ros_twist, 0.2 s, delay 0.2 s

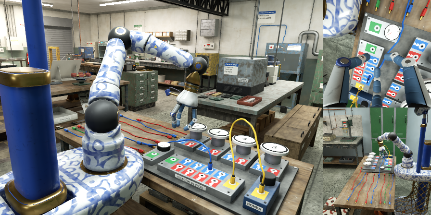R 377 -87 1040, -22 14 -96, 95 -19 -24, 38, tips 0 -27 146, 23 14 147, -24 14 147. Base. Camera -373 -610 1363, 74 62 -26, 64 -76 3

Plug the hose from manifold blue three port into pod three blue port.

twist: {linear: {x: 0.037, y: 0.145, z: -0.061}, angular: {x: -0.09, y: 0.27, z: -0.92}}
gripper: {position: 0.015}
thumb: {thumb_x: 0.000, thumb_y: 0.034, thumb_z: -0.015}
index: {index_x: -0.052, index_y: -0.033, index_z: -0.025}
middle: {middle_x: 0.051, middle_y: -0.027, middle_z: -0.025}
cmd_vel: {linear: {x: 0.000, y: 0.000}, angular: {z: 0.00}}
